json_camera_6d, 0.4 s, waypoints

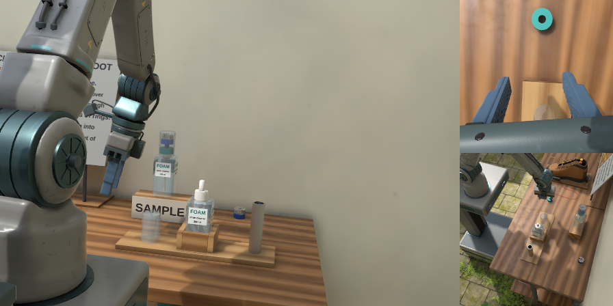R -257 70 1036, -31 94 15, -2 -17 99, 58. Base. Camera 396, 8 -98 -17
{"arm": {"position": [-0.257, 0.070, 1.036], "rotation": [-0.951, -0.301, -0.071, -0.021, -0.168, 0.986], "gripper": 0.058}, "base": [0.000, 0.000, 0.000]}

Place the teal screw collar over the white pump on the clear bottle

{"arm": {"position": [-0.339, 0.103, 1.056], "rotation": [-0.813, -0.002, -0.582, -0.572, -0.180, 0.800], "gripper": 0.061}, "base": [-0.001, 0.000, -0.001]}
